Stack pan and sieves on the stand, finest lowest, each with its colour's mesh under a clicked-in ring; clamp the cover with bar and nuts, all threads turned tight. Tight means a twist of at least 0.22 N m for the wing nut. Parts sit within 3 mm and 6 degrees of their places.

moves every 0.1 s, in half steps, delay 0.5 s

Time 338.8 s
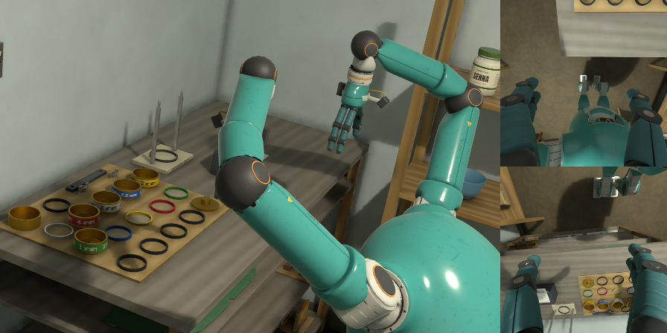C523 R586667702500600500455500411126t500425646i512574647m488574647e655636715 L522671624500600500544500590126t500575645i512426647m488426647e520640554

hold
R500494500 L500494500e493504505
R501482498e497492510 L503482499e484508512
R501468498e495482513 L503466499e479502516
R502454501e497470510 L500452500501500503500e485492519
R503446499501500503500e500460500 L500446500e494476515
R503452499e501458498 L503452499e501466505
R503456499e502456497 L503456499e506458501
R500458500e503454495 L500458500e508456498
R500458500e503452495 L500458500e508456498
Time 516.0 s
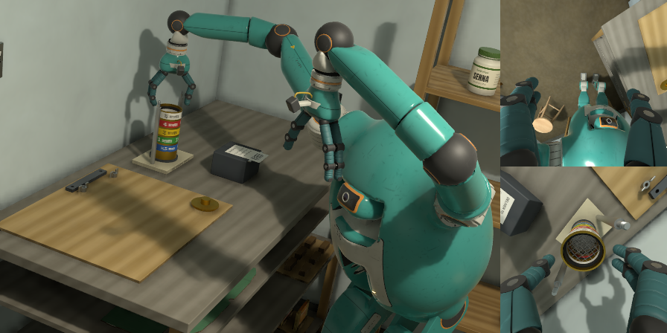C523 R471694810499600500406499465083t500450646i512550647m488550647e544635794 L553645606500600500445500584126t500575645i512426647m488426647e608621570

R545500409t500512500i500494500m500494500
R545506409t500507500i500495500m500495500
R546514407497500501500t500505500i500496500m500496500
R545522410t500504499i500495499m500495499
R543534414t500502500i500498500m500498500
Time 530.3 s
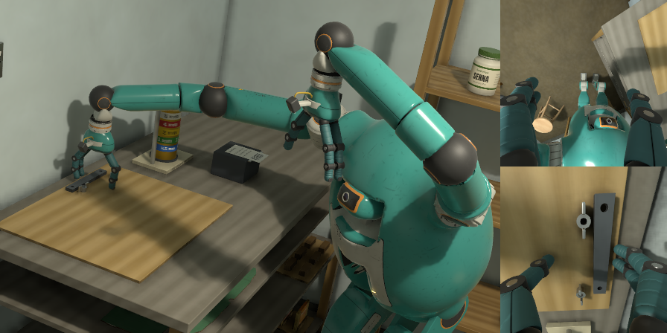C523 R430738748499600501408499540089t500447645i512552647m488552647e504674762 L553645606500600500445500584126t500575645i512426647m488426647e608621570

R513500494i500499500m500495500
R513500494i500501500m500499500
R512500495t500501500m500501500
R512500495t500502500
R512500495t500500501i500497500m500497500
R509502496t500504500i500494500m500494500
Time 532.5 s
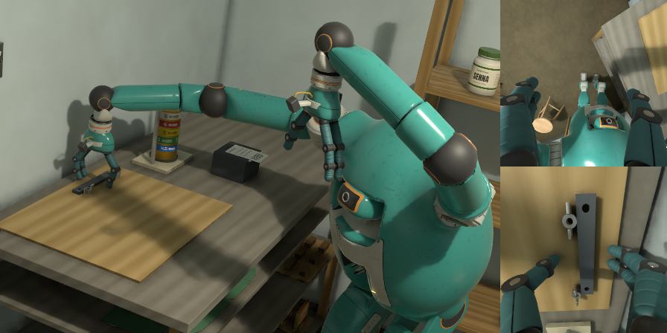C523 R430738748499600501408499540066t500457643i512540644m488541644e504674762 L553645606500600500445500584126t500575645i512426647m488426647e608621570

Rt500498503i500499500m500499500
Rt500502500i500498500m500498500
Rt500503499
hold
Ri500499500m500499500
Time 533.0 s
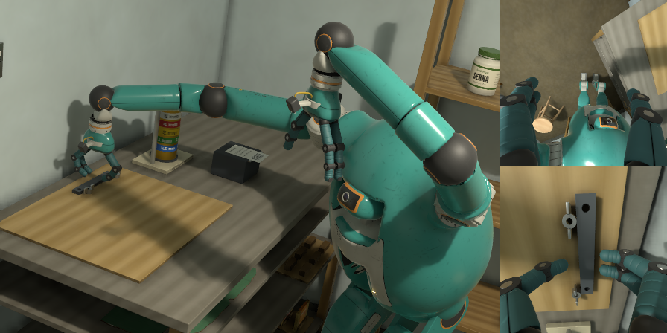C523 R430738748499600501408499540040t500471629i512528631m488528631e504674762 L553645606500600500445500584126t500575645i512426647m488426647e608621570

hold
hold
R497508501500502500500
R494516503500504500500
R494518503
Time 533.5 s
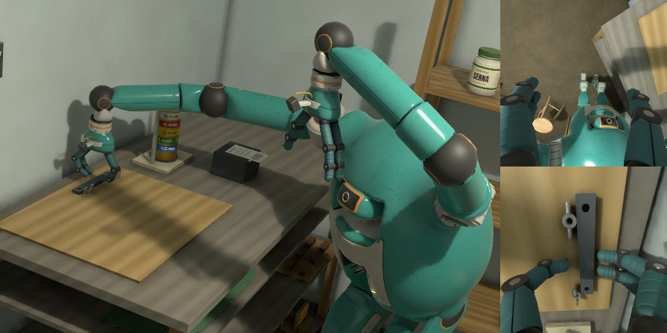C523 R430738748499600501408499540034t500474629i512525631m488525631e504674762 L553645606500600500445500584126t500575645i512426647m488426647e608621570

R497514501
R498508499
hold
R500500500
hold
Rt500503500i500496500m500496500
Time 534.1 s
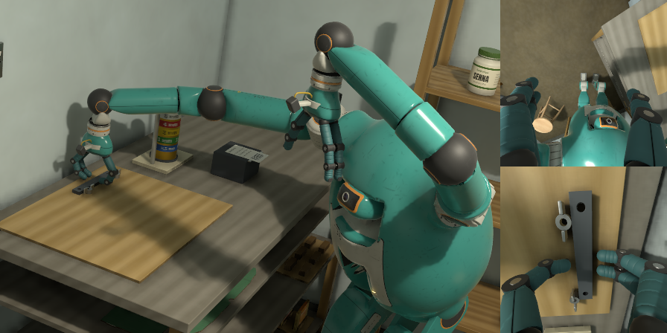C523 R429741748499600501409499541034t500474629i512525631m488525631e503676760 L553645606500600500445500584126t500575645i512426647m488426647e608621570

Rt500511500i500488500m500488500
Ri500488500m500488500
Rt500509500i500489500m500489500
Rt500496499i500499499m500500499
Rt500499498i500498498m500498498
R500506500499500497500t500499497
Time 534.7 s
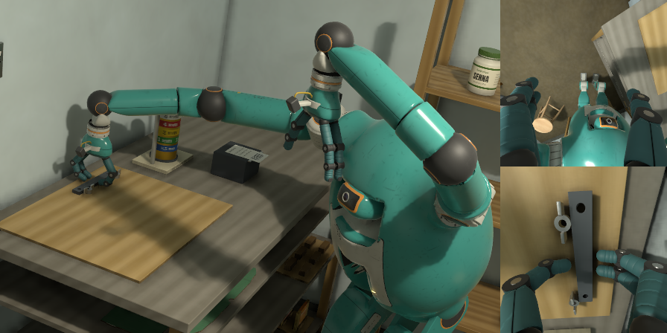C523 R429742748499600501409499541027t500477630i512522631m488522631e503676759 L553645606500600500445500584126t500575645i512426647m488426647e608621570

Rt500503499i500496499m500496499
hold
hold
Rt500503499
R501502498t500504498m500496498
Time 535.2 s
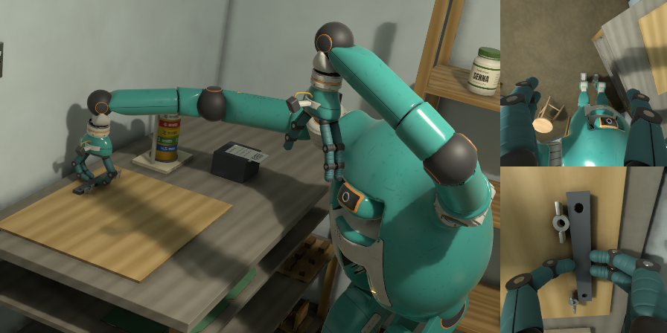C523 R429742749499600500409499541019t500480629i512516630m488516630e503676759 L553645606500600500445500584126t500575645i512426647m488426647e608621570

R501488498i500496498
R500470500t500506498i500494498m500494498
R500440500
R503416502t500507497i500494498m500494498
R509402512t500509496i500493497m500493497
R520404525
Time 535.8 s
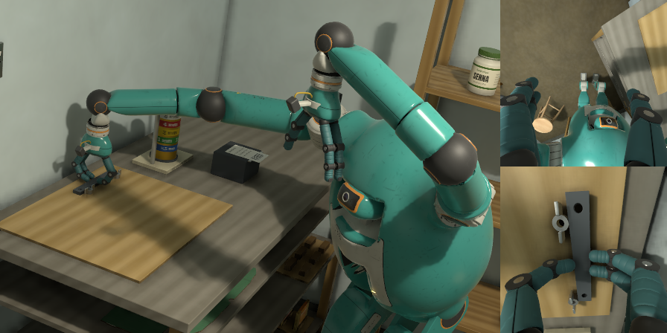C523 R429741748500600500409500541018t500480629i512515631m488515630e503676759 L553645606500600500445500584126t500575645i512426647m488426647e608621570

R529408537t500510494i500492496m500492496
R538412547
R540418551
R541420553
R542422552
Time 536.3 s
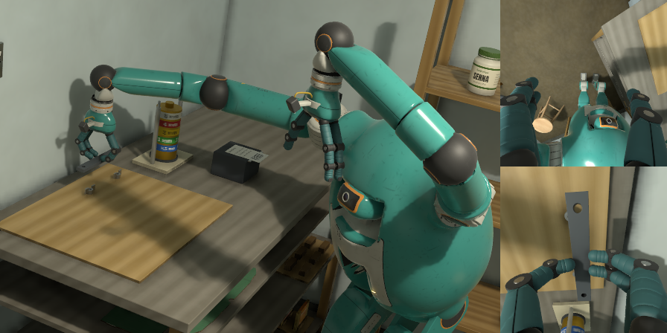C523 R431719751499600500409499541017t500480630i512514631m488514631e505666764 L553645606500600500445500584126t500575645i512426647m488426647e608621570

R544422555
R549432563
R556446571
R560468576
R564484581
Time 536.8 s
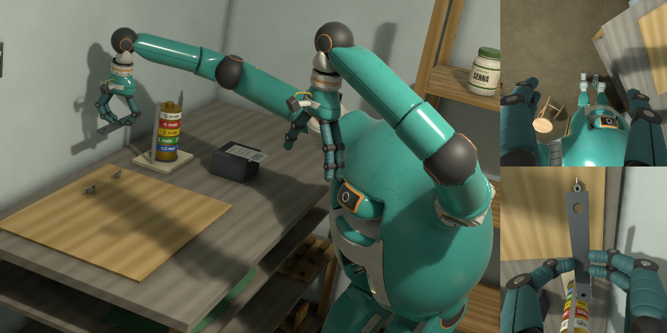C523 R442697765499600501409499541017t500480630i512514631m488514631e514655777 L553645606500600500445500584126t500575645i512426647m488426647e608621570

R566494582e577446535
R566496582
R563500580
R558500575
R550504561
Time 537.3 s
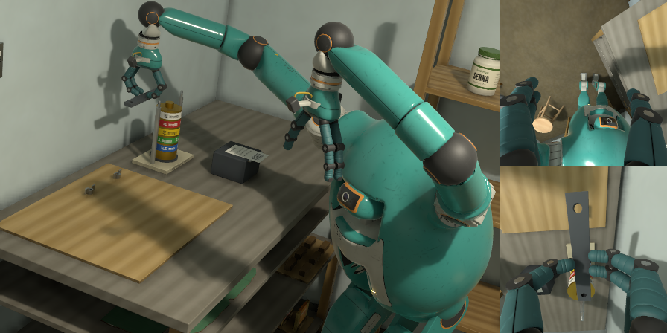C523 R457685784499600501409499541017t500480630i512514631m488514631e531641788 L553645606500600500445500584126t500575645i512426647m488426647e608621570

R539510545
R523516529
R510516515
R502512504
hold
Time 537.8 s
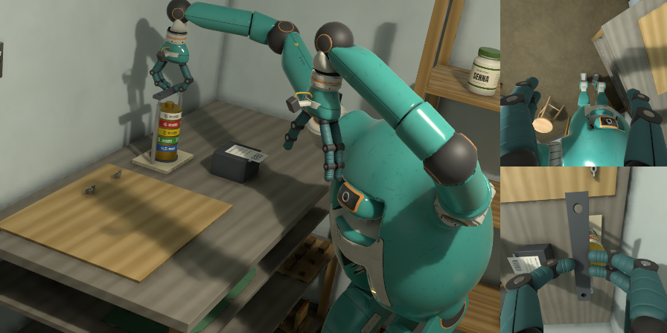C523 R473685804499600501409499541017t500480630i512514631m488514631e547631794 L553645606500600500445500584126t500575645i512426647m488426647e608621570

hold
hold
R487500506
R475502511
R472504512
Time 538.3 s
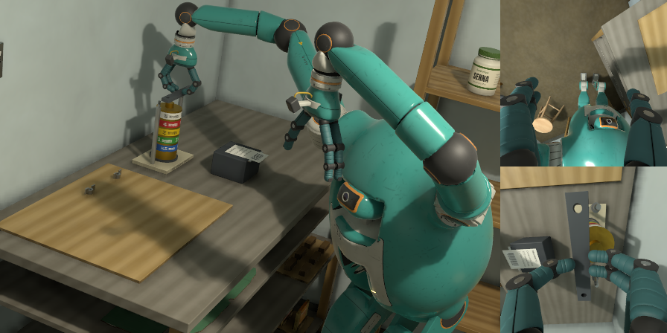C523 R476689808499600501409499541017t500480630i512514631m488514631e550631794 L553645606500600500445500584126t500575645i512426647m488426647e608621570

R476502509
R488504505
R497508501
R500510500
R500510500
R500508500t500511493i500492497m500492497
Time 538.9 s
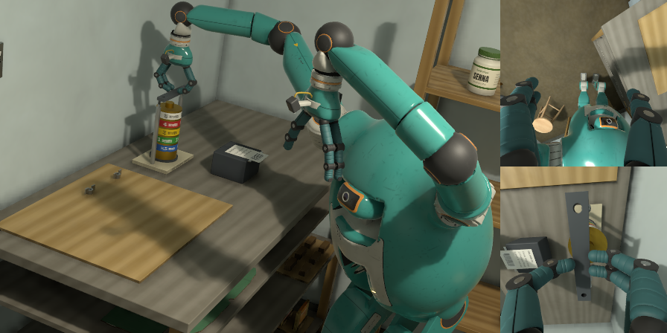C523 R471689810500600501409499541017t500480630i512514631m488514631e544634793 L553645606500600500445500584126t500575645i512426647m488426647e608621570

hold
hold
hold
R500506500
R500512500
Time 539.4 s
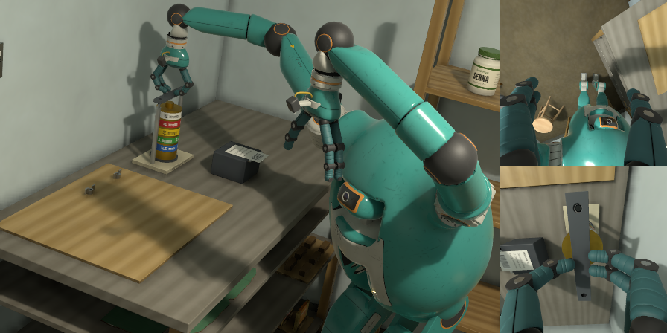C523 R470692811499600501409499541017t500480630i512514631m488514631e543634793 L553645606500600500445500584126t500575645i512426647m488426647e608621570

R500514500
R500512500
R502510501
R500508500
hold
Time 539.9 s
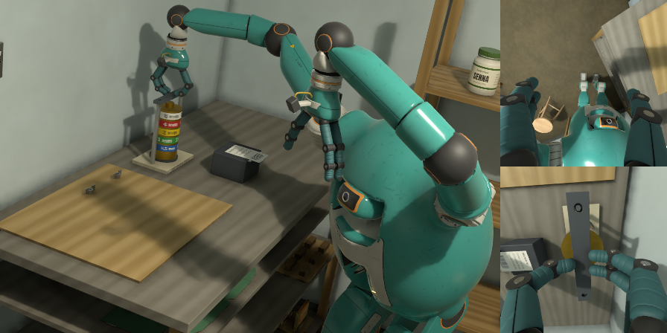C523 R470693811499600501409499541017t500480630i512515632m488515632e543634793 L553645606500600500445500584126t500575645i512426647m488426647e608621570

hold
hold
R500500500t500505498i500495498m500495498
R501498498t500501500i500499500m500499500
R501496498t500498500i500502500m500502500
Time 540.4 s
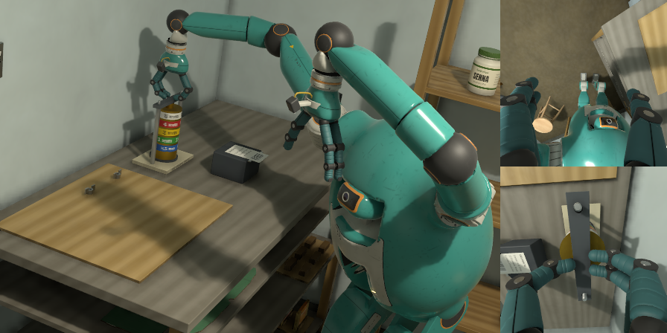C523 R470695811499600501409499541017t500480630i512515632m488515632e544634794 L553645606500600500445500584126t500575645i512426647m488426647e608621570

R500494500t500497500i500503500m500503500
R500482500t500495500i500505500m500505500
R500468500t500495499i500508499m500508499
R502458501t500498500
R502456501i500504499m500504499
R500472500t500501500
hold
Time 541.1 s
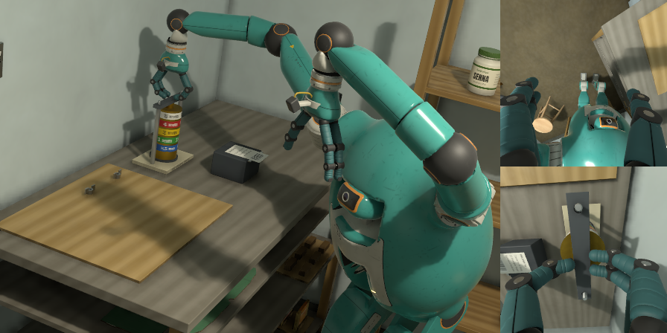C523 R470694811499600501409499541021t500478630i512516632m488516632e544634793 L553645606500600500445500584126t500575645i512426647m488426647e608621570

hold
R500500500
hold
Rt500494506i500506505m500506505
Rt500479515i500521514m500521514
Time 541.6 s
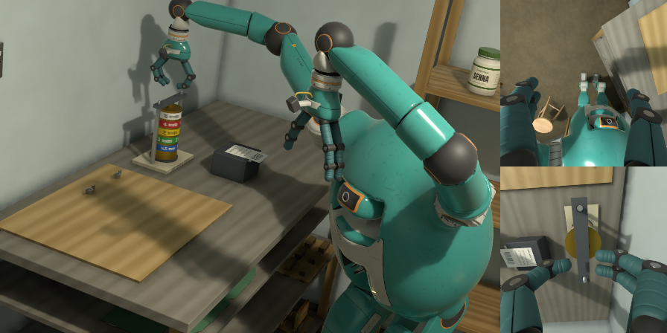C523 R471685811499600501409499541030t500476630i512523631m488523631e543634793 L553645606500600500445500584126t500575645i512426647m488426647e608621570

Rt500463517i500539516m500539516
Rt500461511i500543510m500543510
hold
Rt500483498i500515499m500515499
Rm500505499
hold
R499500497t500503499i500496500m500496500
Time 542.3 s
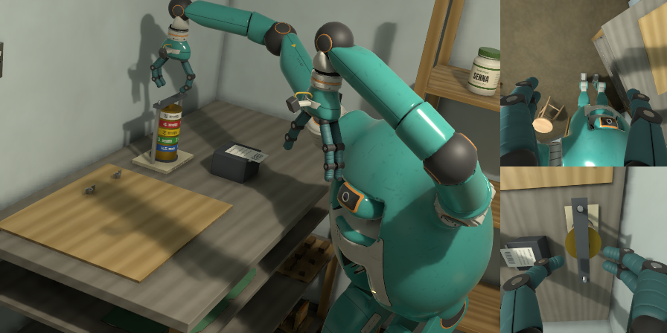C523 R471685811499600501409499541085t500449647i512551647m488551647e543633793 L553645606500600500445500584126t500575645i512426647m488426647e608621570

R494496487t500511500i500488500m500488500
R484492472t500511500
R471496446t500510499i500490499m500490499
R459500423500502500500t500507499i500490499m500490499
R452504410t500506500i500489500m500489500
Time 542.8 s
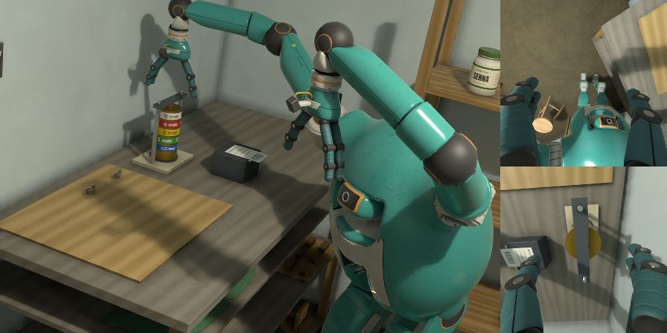C523 R471685811499600501409499541126t500426646i512574647m488574647e543633793 L553645606500600500445500584126t500575645i512426647m488426647e608621570

R450506407500502500500t500505500i500488500m500488500
R449514404t500506500i500488500m500488500
R449524404499502502500t500507500i500488500m500488500
R451536408t500508500i500488500m500488500
R453546413t500509500i500488500m500488500
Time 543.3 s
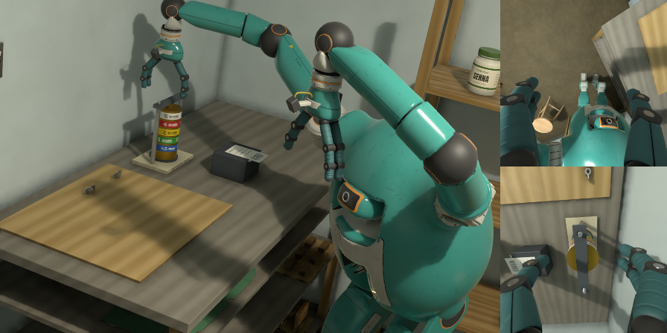C523 R464684797499600501409499542099t500441645i512557647m488557647e536637791 L553645606500600500445500584126t500575645i512426647m488426647e608621570

R455554417500502500500t500509500i500488500m500488500
R458560421t500509500i500488500m500488500
R459564423t500509500i500495500m500495500
R459566423499502502500t500511500i500495500m500495500
R458564421t500512500i500496500m500496500e459536447
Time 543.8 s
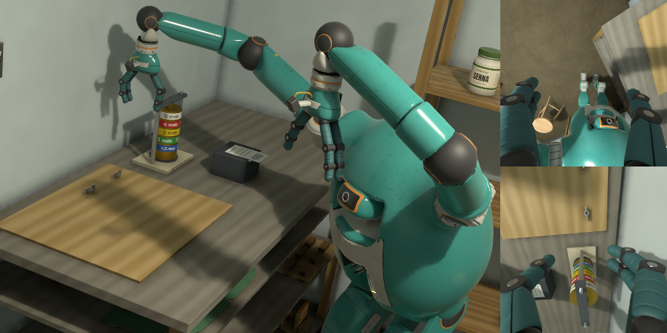C523 R450690772499600501410499543072t500450646i512539647m488539647e522648783 L553645606500600500445500584126t500575645i512426647m488426647e608621570

R459564423t500512500
R463564428501502503500t500503499i500495499m500495499
R469568438t500503500i500499500m500499500
R476564457t500502500
R486558476
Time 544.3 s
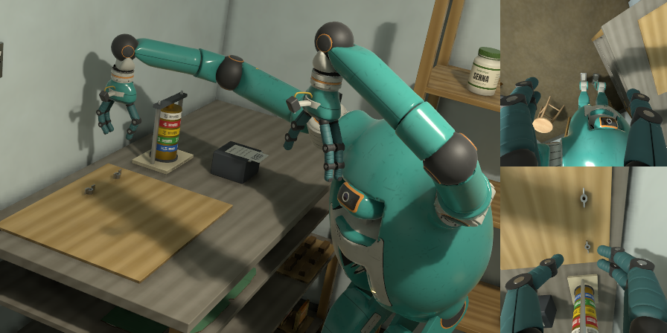C523 R440705752499600500410499544048t500463646i512528647m488528647e511659773 L553645606500600500445500584126t500575645i512426647m488426647e608621570

R496544491i500501500
R498528499
R500514500
hold
hold
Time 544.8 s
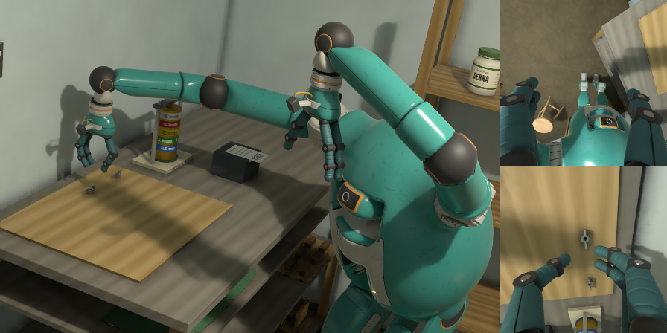C523 R431724734499600500411499546034t500473646i512524647m488524647e502670757 L553645606500600500445500584126t500575645i512426647m488426647e608621570

hold
R499510502t500504500i500496500m500496500
R497522501t500503499i500498499m500498499
R498532499t500507498i500495499m500494499
R500536500t500501500i500499500m500499500
